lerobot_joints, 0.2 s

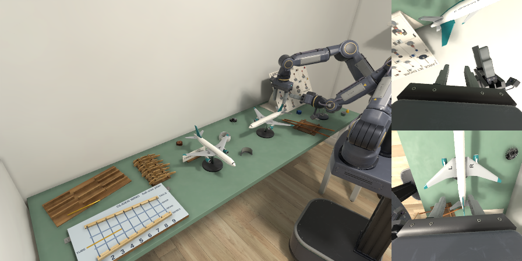R joints -22 51 17 64 -31 80 -36, 530 27 220, 0 0 -100, 98 -19 0, 55. L joints -91 65 -54 129 37 -46 -8, 472 -36 237, 98 -15 -11, 18 89 43, 37. Torso joints 511. Base. Camera 17 1336 848, 56 -63 -53, -75 -66 -1
{"right_j1.pos": -21.9, "right_j2.pos": 50.9, "right_j3.pos": 17.4, "right_j4.pos": 64.0, "right_j5.pos": -30.5, "right_j6.pos": 80.4, "right_j7.pos": -35.5, "right_grip.pos": 50, "left_j1.pos": -91.5, "left_j2.pos": 65.3, "left_j3.pos": -54.4, "left_j4.pos": 129.2, "left_j5.pos": 36.9, "left_j6.pos": -45.8, "left_j7.pos": -8.3, "left_grip.pos": 34, "t1.pos": 511.4, "forward.pos": 0.0, "left.pos": 0.0, "turn_left.pos": 0.0}

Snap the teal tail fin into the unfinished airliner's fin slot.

{"done": true}
